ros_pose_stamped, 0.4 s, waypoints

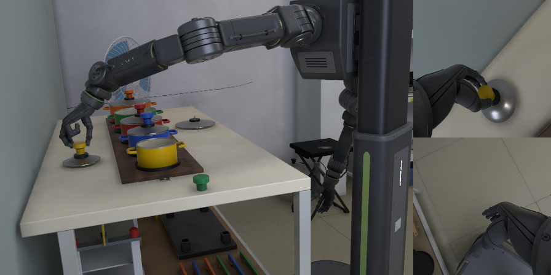R 275 -276 442, 27 72 -63, 10 -68 -73, 81, tips 13 -10 103, 18 89 104, 3 90 105, -11 90 102, -24 88 86. L 456 682 909, -2 -1 -100, -64 -77 2, 27, tips 13 -19 104, 20 -58 105, 4 -59 105, -8 -33 49, -18 -33 44. Base. Camera -590 1228 1177, 69 -69 -24, -72 -70 -6
right_pose: {position: {x: 0.2754, y: -0.2763, z: 0.4418}, orientation: {x: -0.904, y: 0.010, z: -0.144, w: 0.403}}
right_gripper: {position: 0.0806}
right_thumb: {thumb_x: 0.0125, thumb_y: -0.0104, thumb_z: 0.1033}
right_index: {index_x: 0.0177, index_y: 0.0890, index_z: 0.1043}
right_middle: {middle_x: 0.0033, middle_y: 0.0897, middle_z: 0.1053}
right_ring: {ring_x: -0.0105, ring_y: 0.0899, ring_z: 0.1022}
right_little: {little_x: -0.0237, little_y: 0.0879, little_z: 0.0857}
left_pose: {position: {x: 0.4558, y: 0.6817, z: 0.9090}, orientation: {x: 0.941, y: -0.340, z: -0.007, w: 0.006}}
left_gripper: {position: 0.0274}
left_thumb: {thumb_x: 0.0130, thumb_y: -0.0186, thumb_z: 0.1042}
left_index: {index_x: 0.0201, index_y: -0.0579, index_z: 0.1049}
left_middle: {middle_x: 0.0043, middle_y: -0.0593, middle_z: 0.1046}
left_ring: {ring_x: -0.0084, ring_y: -0.0335, ring_z: 0.0488}
left_little: {little_x: -0.0179, little_y: -0.0329, little_z: 0.0441}
base: {forward: 0.0000, left: 0.0000, turn_left: 0.000}

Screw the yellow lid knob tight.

right_pose: {position: {x: 0.2756, y: -0.2762, z: 0.4415}, orientation: {x: -0.904, y: 0.010, z: -0.144, w: 0.402}}
right_index: {index_x: 0.0178, index_y: 0.0890, index_z: 0.1043}
right_ring: {ring_x: -0.0106, ring_y: 0.0899, ring_z: 0.1022}
left_pose: {position: {x: 0.4556, y: 0.6801, z: 0.9051}, orientation: {x: 0.738, y: -0.675, z: -0.005, w: 0.002}}
left_gripper: {position: 0.0125}
left_thumb: {thumb_x: 0.0137, thumb_y: -0.0424, thumb_z: 0.0972}
left_index: {index_x: 0.0188, index_y: -0.0462, index_z: 0.1018}
left_middle: {middle_x: 0.0044, middle_y: -0.0473, middle_z: 0.1006}
left_ring: {ring_x: -0.0085, ring_y: -0.0343, ring_z: 0.0475}
left_little: {little_x: -0.0178, little_y: -0.0337, little_z: 0.0435}
base: {forward: 0.0001, left: -0.0001, turn_left: 0.000}
